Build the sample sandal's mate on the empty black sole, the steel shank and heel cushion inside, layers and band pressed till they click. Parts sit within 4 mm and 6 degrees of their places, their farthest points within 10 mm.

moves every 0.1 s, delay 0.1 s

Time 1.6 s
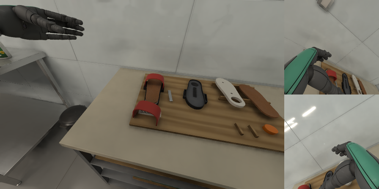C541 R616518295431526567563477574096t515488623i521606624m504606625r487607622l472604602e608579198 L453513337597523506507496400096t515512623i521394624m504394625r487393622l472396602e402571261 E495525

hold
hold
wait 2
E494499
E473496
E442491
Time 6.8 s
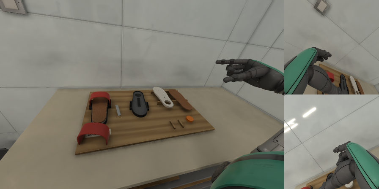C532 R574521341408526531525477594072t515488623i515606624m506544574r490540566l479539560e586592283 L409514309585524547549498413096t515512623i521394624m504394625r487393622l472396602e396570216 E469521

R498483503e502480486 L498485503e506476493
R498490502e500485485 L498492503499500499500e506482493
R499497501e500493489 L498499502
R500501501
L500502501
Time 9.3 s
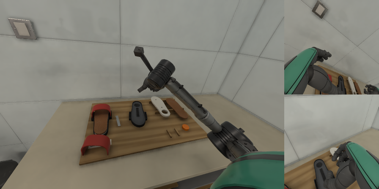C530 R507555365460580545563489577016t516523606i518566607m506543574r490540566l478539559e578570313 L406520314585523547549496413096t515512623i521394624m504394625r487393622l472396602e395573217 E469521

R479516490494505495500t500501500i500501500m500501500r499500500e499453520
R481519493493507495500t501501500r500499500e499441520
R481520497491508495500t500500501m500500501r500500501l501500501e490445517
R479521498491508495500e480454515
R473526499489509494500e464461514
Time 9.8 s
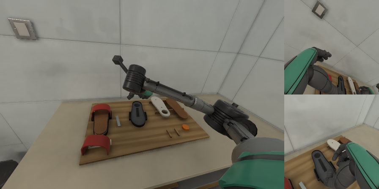C530 R497565362471587540571491570014t517526607i517567607m506544574r490540566l479539560e573546323 L406520314585523547549496413096t515512623i521394624m504394625r487393622l472396602e395574217 E469521

R466533502487511492500e450471513
R462537505486512492500e441484509
R463542506486513492500e440498504
R470546505485513493500e445502499
R478550504485513494500e450501496
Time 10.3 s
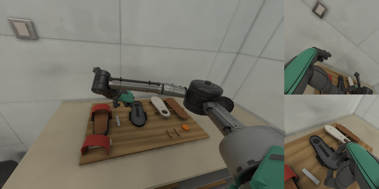C530 R480583363490597523583495555014t517526607i517567607m506544574r490540567l479539560e545539326 L406520314585523547549496413096t515512623i521394624m504394625r487393622l472396602e395573217 E469521

R487550504486512495500e459503494
R493547504487511496500e468513492
R498537503490509498500e476516494
R500526501493506499500
R501514500497503499500
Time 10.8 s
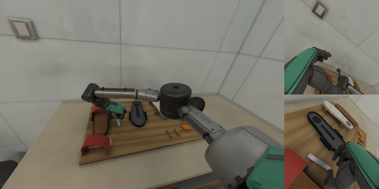C530 R475606364500600502592500539014t517526607i517567607m506544574r490540567l479539560e530544323 L406520314585523547549496413096t515512623i521394624m504394625r487393622l472396602e395573217 E469521

hold
R500500500
hold
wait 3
R501499500
hold
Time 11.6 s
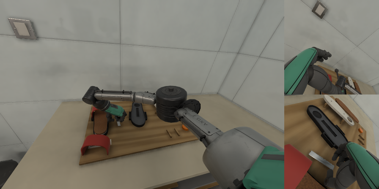C530 R476608364500600500593500538014t517526607i517567607m506544574r490540567l479539560e529545323 L406520314585523547549496413096t515512623i521394624m504394625r487393622l472396602e395573217 E469521

hold
hold
R501504506
R501509513499501501500
R500514517
R498514516
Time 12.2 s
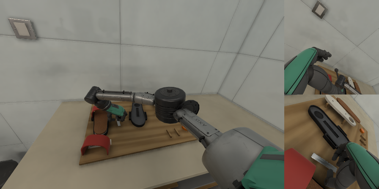C530 R476611368500600499593501537014t517526607i517567607m506544574r490540567l479539560e527546322 L406520314585523547549496413096t515512623i521394624m504394625r487393622l472396602e395573217 E469521

R498512512
R498509507
R499505503501500500500
hold
hold
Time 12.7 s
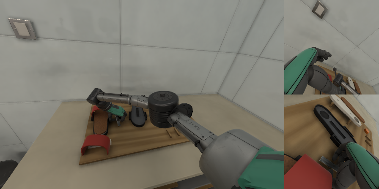C530 R475615372500600500593500537014t517527607i517567607m506544574r490540567l479539560e523549320 L406520314585523547549497413096t515512623i521394624m504394625r487393622l472396602e395573217 E469521

Rt501500500
Rt501499500i500501501
Rt501505500i500496501
hold
Ri500496501
Ri501495500
Rt500501500
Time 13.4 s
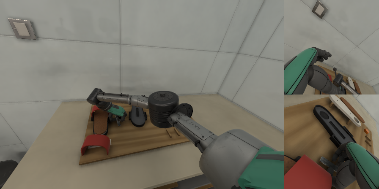C530 R475615372500600500593500537008t518531607i517565608m506544574r490540567l479539560e523548320 L406520314585523547549496413096t515512623i521394624m504394625r487393622l472396602e395573217 E469521

R499501499t500501500i501495500
Rt500502500i500495501
Rt500503500
Rt500499500i500499500
Rt500501498i500498498m500500499r500500499l500500499
Rt501502498i501496498m500500497r500500497l500500498
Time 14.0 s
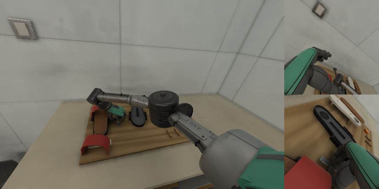C530 R475614372500600500593500537005t517533607i518561608m506544574r490540567l479539560e523548320 L406520314585523547549496413096t515512623i521394624m504394625r487393622l472396602e395573217 E469521

Rl500500497
Rt500503499m500500497r500500497
R499500500t500504499i501496499m500500497r500500497l501500497
R499496500i501495498m500500497r500500497
R500493500t500505498i501494498m500500497r500500497l501501498
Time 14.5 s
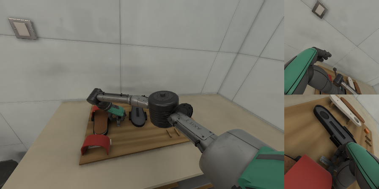C530 R475614372500600500593500537004t518533606i519560608m506544569r490540562l479539556e523548320 L406520314585523547549496413096t515512623i521394624m504394625r487393622l472396602e395573217 E469521

R500491500500498500500t500506497i500493497m500500497r500500497l500501498
R501491499500495500500m500500497l500501498
R500492499500491500500m500500497r500501498l500501498
R501492500500487500500r500501498
R500491500500483500500m500501498l500501499
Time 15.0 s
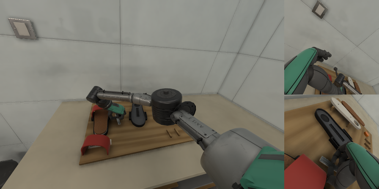C530 R475611372500600500589500545004t518533607i518559608m506544565r490541558l479541552e527546322 L406520314585523547549496413096t515512623i521394624m504394625r487393622l472396602e395573217 E469521

R502490500500481500500
R502490501499480500500r500501499l500501499e522488506
R504491502499479500500e522487506
R505491503500479500500
R506493503500480500500r499501499
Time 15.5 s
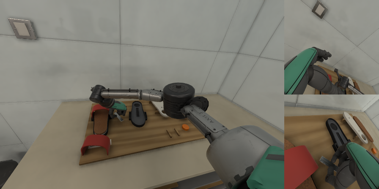C530 R476606372500600499569500572004t518533607i518559608m506545563r490542557l478542551e538541325 L406520314585523547549496413096t515512623i521394624m504394625r487393622l472396602e395573217 E469521

R507495504500480500500
R508496505500480500500
R509497505500480501500
R509498505500480501500
R509499505500480500500
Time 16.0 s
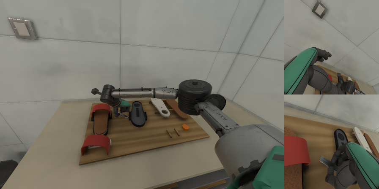C530 R480604375500600499539500592004t518533607i518559608m506545563r490542556l478542551e552539326 L406520314585523547549496413096t515512623i521394624m504394625r487393622l472396602e395573217 E469521

R508499505500480500500e523495499
R508499505500480500500
R508498505500480500500
R509499505500480500500
R508500505499480501500
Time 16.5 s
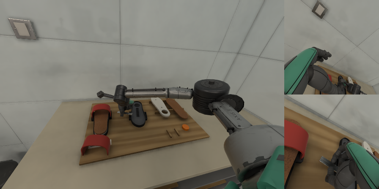C530 R484604377501600500505500600004t518533607i518559608m506545563r490542556l478542551e563537325 L406520314585523547549496413096t515512623i521394624m504394625r487393622l472396602e395573217 E469521

R508500505499480501500
R508500505500480500500
R509500505501479500500
R509500505500479500500e517498495
R509500505500480501500e516497495
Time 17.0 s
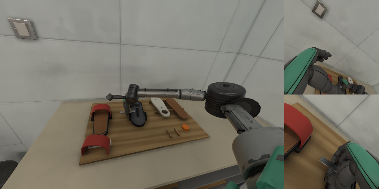C530 R488604380501600500469500595004t518533607i518559608m506545563r490542556l478542551e573538323 L406520314585523547549496413096t515512623i521394624m504394625r487393622l472396602e395573217 E469521

R508500506500480501500
R508501506500480500500
R508500506500480500500
R509500505500480500500
R509500505500480500500
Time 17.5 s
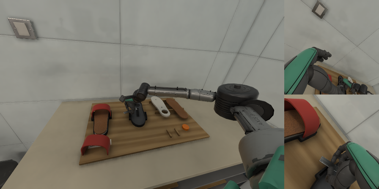C530 R492605383501600500438501579004t518533607i518559608m506545563r490542556l478542551e579538321 L406520314585523547549496413096t515512623i521394624m504394625r487393622l472396602e395573217 E469521

R509500505500479500500
R508501505500479500500
R508501505501479500500
R508501505501480500500
R509500506500480501500
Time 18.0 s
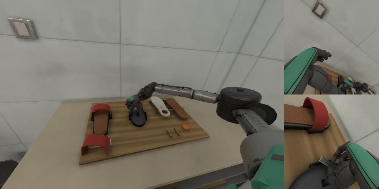C530 R496605385501600501415501552004t518533607i518559608m506545563r490542556l478542551e580541320 L406520314585523547549496413096t515512623i521394624m504394625r487393622l472396602e395573217 E469521

R508501505500479500500
R508502505500479500500
R508502505500479500500
R509502505500480500500e486504505
R508502505501480500500
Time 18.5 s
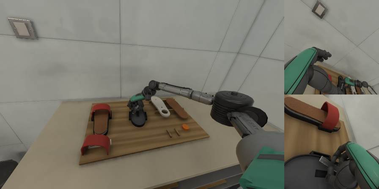C530 R501606388501600501402500519004t518533607i518559608m506545563r490542556l478542551e575545322 L406520314585523547549496413096t515512623i521394624m504394625r487393622l472396602e395573217 E469521

R507502505501481500500
R506504504500482500500
R503504502500486500500
R501503501500491500500
R501501500500496499500
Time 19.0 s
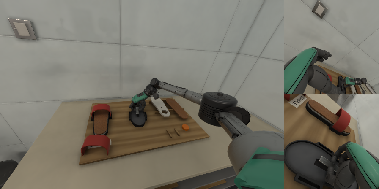C530 R503608390500600502401500490004t518533607i518559608m506545563r490542556l478542551e567547324 L406520314585523547549496413096t515512623i521394624m504394625r487393622l472396602e395573217 E469521

R501500499
hold
hold
hold
R501500500
R501500499
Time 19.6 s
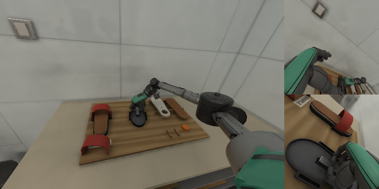C530 R504608390501600501401501488004t518533607i518559608m506545563r490542556l478542551e566547324 L406520314585523547549496413096t515512623i521394624m504394625r487393622l472396602e395573217 E469521

R502501498
R502501498
R502503499
R501505500
R500506500
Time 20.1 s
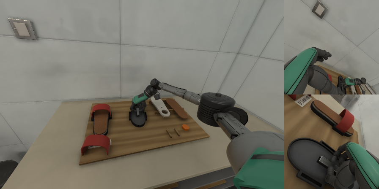C530 R504610389501600501401501488004t518533607i518559608m506545563r490542556l478542551e567548324 L406520314585523547549496413096t515512623i521394624m504394625r487393622l472396602e395573217 E469521

R500505500
R500504500
R500503500
hold
hold
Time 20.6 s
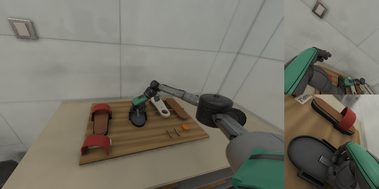C530 R504612390501600501401501488004t518533607i518559608m506545563r490542556l478542551e567549324 L406520314585523547549496413096t515512623i521394624m504394625r487393622l472396602e395573217 E469521

R500501499t500505498i501495497
Rt500502499i500498499
Rt500499500i500501500
Rt500498500
Rt500497500i500502500
Rt500497500i499503500
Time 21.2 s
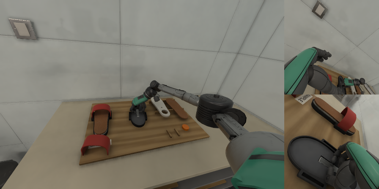C530 R504612389501600501401501488006t517532606i518561608m506545563r490542556l478542551e567549324 L406520314585523547549496413096t515512623i521394624m504394625r487393622l472396602e395573217 E469521

Rt500495501i499504500
Rt500495501
R501501500t500494501i499503500
Ri499504501
R501500500t500494501
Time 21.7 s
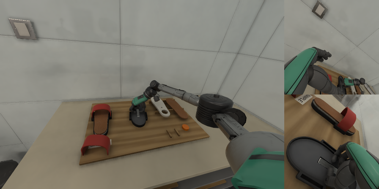C530 R504612390501600501401501488010t517528606i518562607m506545563r490542556l478542551e567549324 L406520314585523547549496413096t515512623i521394624m504394625r487393622l472396602e395573217 E469521

R501495500500501500500i499505501
R501489500499503500500
R506482499498507500500t500501500m500499511r500498510l501497509
R513479497496511500500t500503499i501496499l501497508
R525481494495515501500t500509497i502490496m500500506r500499505l500499504e532487492
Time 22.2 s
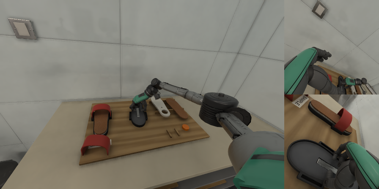C530 R507606389501600499400501496014t517526606i517566608m506543572r490540564l479539558e572546323 L406520314585523547549496413096t515512623i521394624m504394625r487393622l472396602e395573217 E469521

R534486491494517501500t500501500i500499500m500500502r500500502l500500502
R540490489493518501500t500500501i499503501
R540492489493518501500
R541494489493519502500m500500501
R541495489493519502500
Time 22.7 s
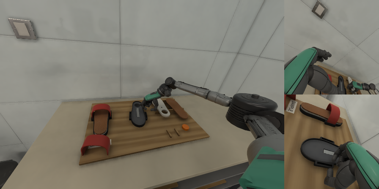C530 R525601383497599488404500527011t517528607i517565607m506543574r490540566l479539560e592542314 L406520314585523547549496413096t515512623i521394624m504394625r487393622l472396602e395573217 E469521

R541496489493518503500
R541496489493518503500
R542496488494518503500
R542497488494519503500
R542497488494519504500
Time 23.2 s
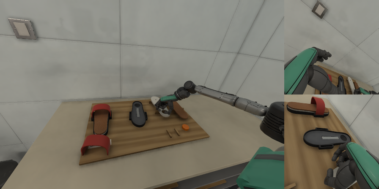C530 R546599377486597480418500557011t517528607i517565608m506543574r490540566l479539560e607540300 L406520314585523547549496413096t515512623i521394624m504394625r487393622l472396602e395573217 E469521

R541498489494518505500
R542498488495518505500
R542499488495518505500
R542499488496518505500
R541500488496518505500e514497470
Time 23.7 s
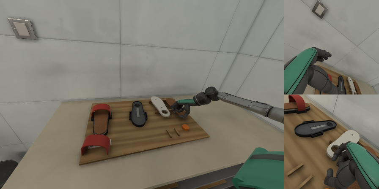C530 R566598371470593479440499580011t517528607i517565608m506543574r490540566l479539560e617537284 L406520314585523547549496413096t515512623i521394624m504394625r487393622l472396602e395573217 E469521

R539502489496517505500e512499470
R533505490497515505500
R522508493498512504500
R511510496499508502500
R504507499499504501500
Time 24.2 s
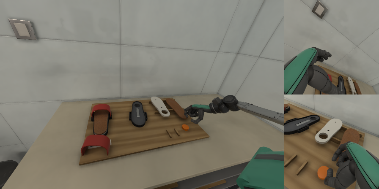C530 R580601367459590483461500592011t517528607i517565608m506543574r490540566l479539560e621537274 L406520314585523547549496413096t515512623i521394624m504394625r487393622l472396602e395573217 E469521

hold
hold
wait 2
Rt501498504i499504506
Rt500487513i497516515
Rt500475517i498530516
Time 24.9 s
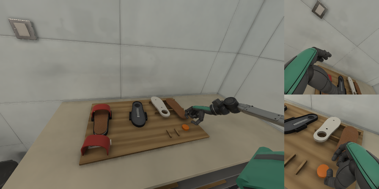C530 R580602367458589483462500593019t518524613i516572616m506543574r490540566l479539560e621537274 L406520314585523547549496413096t515512623i521394624m504394625r487393622l472396602e395573217 E469521

Rt499467512i499533508
Rt500474503
Rt498487498
Rt498494498
Rt498497499
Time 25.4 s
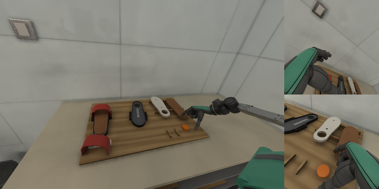C530 R580602367458589483462500593070t516489623i515605624m506543574r490540566l479539560e621537274 L406520314585523547549496413096t515512623i521394624m504394625r487393622l472396602e395573217 E469521

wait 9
R498505497t500511502i500489502
R496510495t500517502i500484502
R495515494t500515501i500485501
R494516494t500511500i500489500
R495515495500500501500t500510500i500492500
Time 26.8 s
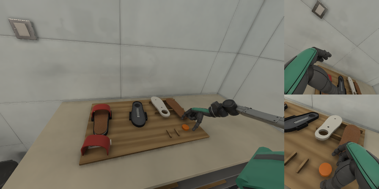C530 R579606366459589483462500593047t515504625i515588626m506543574r490540566l479539560e621537274 L406520314585523547549496413096t515512623i521394624m504394625r487393622l472396602e395573217 E469521

R496510498i501493500m500500499r500500499l500500499
Rt500501500i500499500m499500500r501500500l501500500
R499501500t500501500i500497500
Rt501512498i501487498m500500498r500500499l500500499
Rt500500499i500500499m501500500r499500500l499500500
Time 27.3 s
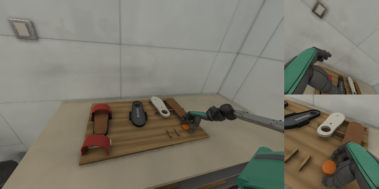C530 R577610365458589483462500592035t515512625i515580626m506543574r491540566l479539559e621537274 L406520314585523547549496413096t515512623i521394624m504394625r487393622l472396602e395573217 E469521

Rt500498500i500505500
Rm500500501r500500501l500500501
hold
Rt500506500i500495500l501500500
hold
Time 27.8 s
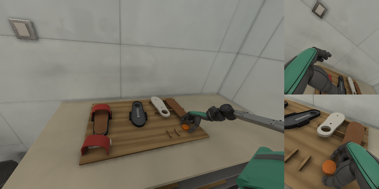C530 R577610365458589483462500593033t515514624i515580625m506543574r490540566l478539560e621537274 L406520314585523547549496413096t515512623i521394624m504394625r487393622l472396602e395573217 E469521

Rt500506500i500495500
Rt500504500i500495500
Rt500504500i500495500
Rt500504500i500496500
Rt500504500i500496500
